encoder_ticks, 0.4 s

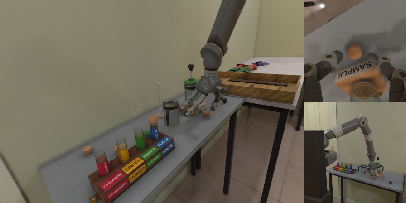R joints 58 59 14 101 -43 19 -69, 447 -411 46, 10 -9 -99, 65 76 0, 49, tips 0 -37 176, 30 125 157, 0 35 178, -30 123 159. Torso joints 931. Base. Camera 250 297 382, 56 -75 -36, -82 -56 -10
2712,2714,2204,3202,1556,2262,1260,49,0,-37,176,30,125,157,0,35,178,-30,123,159,931,0,0,2048

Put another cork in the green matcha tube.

2703,2734,2193,3190,1556,2248,1270,33,0,-29,176,30,125,157,0,26,178,-30,125,157,931,0,0,2048
